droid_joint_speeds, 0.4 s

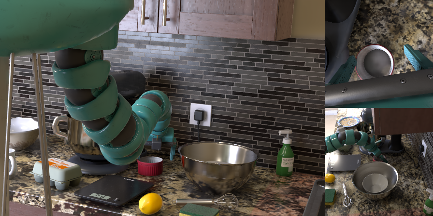R joints 38 16 -23 15 -19 -28 158, 831 -239 60, 52 10 -85, 18 -98 -1, 105. Torso joints 774. Camera -912 -490 570, 97 13 -19, 14 -99 5

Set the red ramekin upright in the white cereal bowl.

[0.01, 0.02, 0.01, -0.03, 0.04, 0.02, 0.04, 0.11, -0.001]
